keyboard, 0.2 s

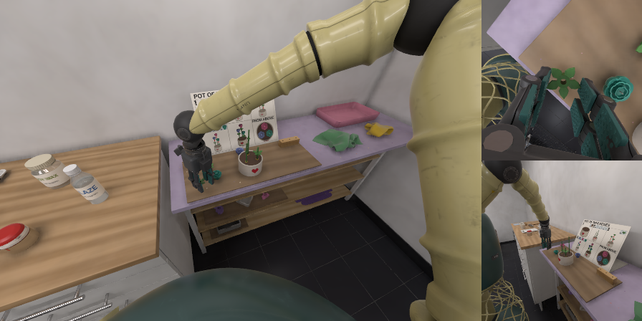R -140 457 391, -1 100 -1, 64 1 77, 38. Camera 528, 0 67 74, 100 0 0

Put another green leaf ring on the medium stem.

> d27 r35 w13 e4 x6
